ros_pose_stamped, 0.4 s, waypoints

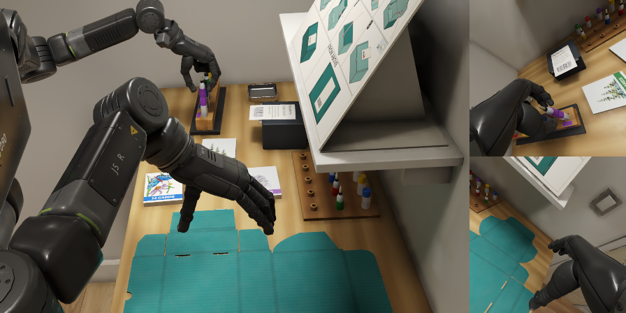R 406 -199 262, 0 0 -100, 100 0 0, 96, tips 15 -12 123, 21 106 124, 4 106 125, -13 107 122, -28 104 102. L 396 519 128, 0 0 -100, -100 -9 0, 24, tips 15 -27 124, 23 -66 125, 7 -67 125, -10 -40 65, -21 -39 58. Base. Camera 384 -881 807, 5 84 -54, 99 -9 -5
right_pose: {position: {x: 0.4062, y: -0.1992, z: 0.2616}, orientation: {x: 0.707, y: 0.707, z: 0.002, w: 0.001}}
right_gripper: {position: 0.0960}
right_thumb: {thumb_x: 0.0149, thumb_y: -0.0121, thumb_z: 0.1231}
right_index: {index_x: 0.0211, index_y: 0.1057, index_z: 0.1242}
right_middle: {middle_x: 0.0039, middle_y: 0.1063, middle_z: 0.1253}
right_ring: {ring_x: -0.0125, ring_y: 0.1067, ring_z: 0.1216}
right_little: {little_x: -0.0281, little_y: 0.1044, little_z: 0.1022}
left_pose: {position: {x: 0.3958, y: 0.5193, z: 0.1283}, orientation: {x: -0.739, y: 0.674, z: 0.000, w: 0.002}}
left_gripper: {position: 0.0243}
left_thumb: {thumb_x: 0.0151, thumb_y: -0.0272, thumb_z: 0.1239}
left_index: {index_x: 0.0235, index_y: -0.0663, index_z: 0.1253}
left_middle: {middle_x: 0.0066, middle_y: -0.0666, middle_z: 0.1251}
left_ring: {ring_x: -0.0100, ring_y: -0.0401, ring_z: 0.0649}
left_little: {little_x: -0.0211, little_y: -0.0392, little_z: 0.0585}
base: {forward: 0.0000, left: 0.0000, turn_left: 0.000}

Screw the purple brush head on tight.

right_pose: {position: {x: 0.4071, y: -0.1988, z: 0.2617}, orientation: {x: 0.707, y: 0.707, z: -0.001, w: -0.001}}
left_pose: {position: {x: 0.3976, y: 0.5180, z: 0.1281}, orientation: {x: -0.953, y: 0.304, z: 0.001, w: 0.000}}
left_gripper: {position: 0.0193}
left_thumb: {thumb_x: 0.0151, thumb_y: -0.0312, thumb_z: 0.1239}
left_index: {index_x: 0.0235, index_y: -0.0623, index_z: 0.1252}
left_middle: {middle_x: 0.0067, middle_y: -0.0616, middle_z: 0.1251}
left_ring: {ring_x: -0.0100, ring_y: -0.0401, ring_z: 0.0663}
left_little: {little_x: -0.0208, little_y: -0.0393, little_z: 0.0587}
base: {forward: 0.0001, left: 0.0002, turn_left: 0.000}
